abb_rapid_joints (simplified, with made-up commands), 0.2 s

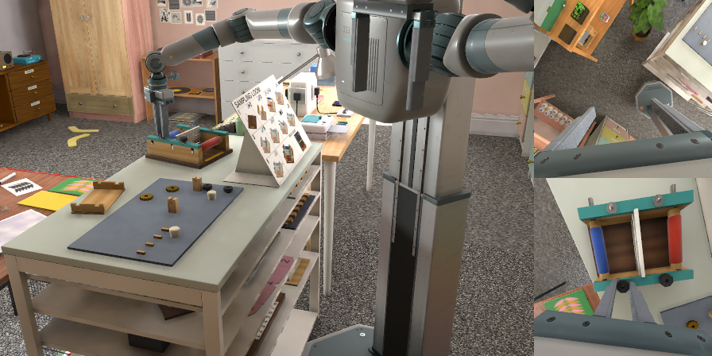R joints 47 85 -66 70 -87 70 148, 429 -782 108, 0 0 -100, -27 96 0, 28. L joints 120 76 -81 123 -61 116 -125, 384 418 495, 0 0 -100, 0 -100 0, 128. Torso joints 855. Base. Camera 924 1087 698, -41 -83 -38, -89 45 -2
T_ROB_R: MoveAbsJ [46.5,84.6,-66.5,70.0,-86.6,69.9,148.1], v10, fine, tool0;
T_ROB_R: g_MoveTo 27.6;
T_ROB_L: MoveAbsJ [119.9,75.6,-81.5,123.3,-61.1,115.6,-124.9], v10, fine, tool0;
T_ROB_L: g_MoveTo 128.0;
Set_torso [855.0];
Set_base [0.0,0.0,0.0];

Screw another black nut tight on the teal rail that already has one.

T_ROB_R: MoveAbsJ [46.4,84.5,-66.3,69.9,-86.7,70.0,158.1], v10, fine, tool0;
T_ROB_R: g_MoveTo 0.0;
Set_base [-0.1,0.2,0.0];
